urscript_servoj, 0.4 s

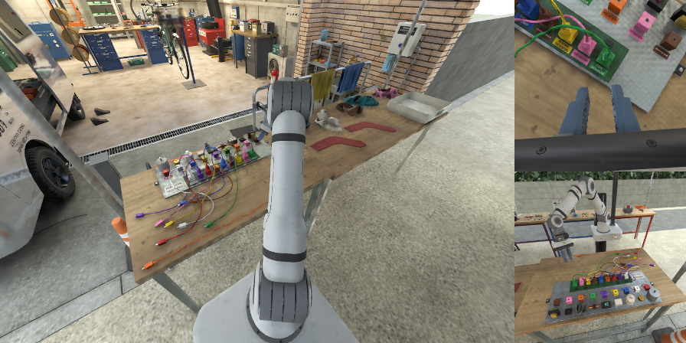R joints 37 40 78 27 51 -90, 654 -344 182, 39 14 -91, 59 -79 13, 24. Torso joints 523. Base. Camera -7 105 708, 60 -39 -70, -54 -84 0
servoj([0.6390, 0.6970, 1.3619, 0.4633, 0.8894, -1.5686])
rq_move(200)
set_torso([0.523])
set_base([0.000, 0.000, 0.0000])

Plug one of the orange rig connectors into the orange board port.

servoj([0.5763, 0.5278, 1.6072, 0.1416, 0.7860, -1.5187])
set_base([0.000, 0.000, 0.0001])
